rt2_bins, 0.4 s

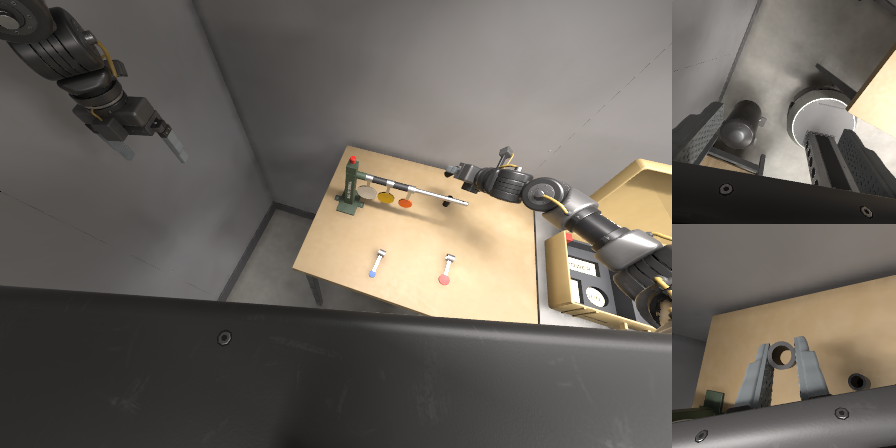R 667 -341 162, 74 29 -61, 3 -91 -40, 21. L 465 416 389, 0 0 -100, 0 -100 0, 110. Camera 115 4 776, 47 3 -88, 7 -100 0

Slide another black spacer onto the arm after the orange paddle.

0 88 102 140 218 126 103 255 128 128 128 128 128 128 0
